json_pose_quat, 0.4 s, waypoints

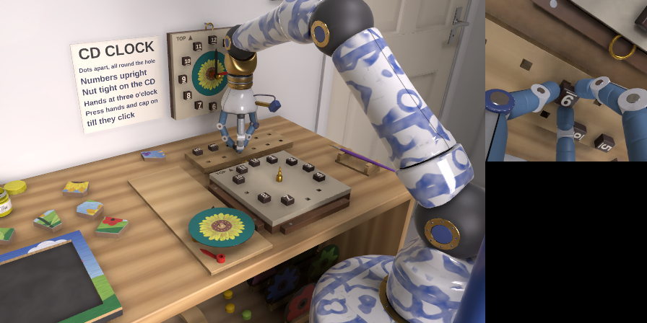R 611 0 43, 0 0 -100, -1 100 0, 19, tips 0 -16 146, 16 9 146, -16 8 146. Base. Camera -166 559 489, 71 -53 -46, -58 -81 3
{"arm": {"position": [0.611, 0.000, 0.043], "rotation": [0.002, -0.005, 1.000, 0.001], "gripper": 0.019, "thumb": [0.000, -0.016, 0.146], "index": [0.016, 0.009, 0.146], "middle": [-0.016, 0.008, 0.146]}, "base": [0.000, 0.000, 0.000]}

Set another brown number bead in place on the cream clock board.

{"arm": {"position": [0.556, 0.034, 0.089], "rotation": [0.001, -0.005, 1.000, 0.001], "gripper": 0.003, "thumb": [0.000, -0.013, 0.144], "index": [0.011, 0.006, 0.144], "middle": [-0.009, 0.006, 0.143]}}
